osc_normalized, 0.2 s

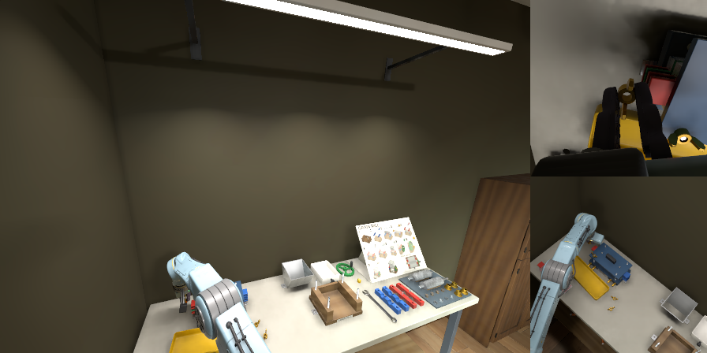R 736 313 98, 18 7 -98, 36 -93 0, 14. Base. Camera 29 158 773, 94 -27 -21, -28 -96 0

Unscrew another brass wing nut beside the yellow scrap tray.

[-0.120, 0.216, -0.153, 0.001, -0.001, 0.048, 1.00, 0.000, 0.000, 0.000]
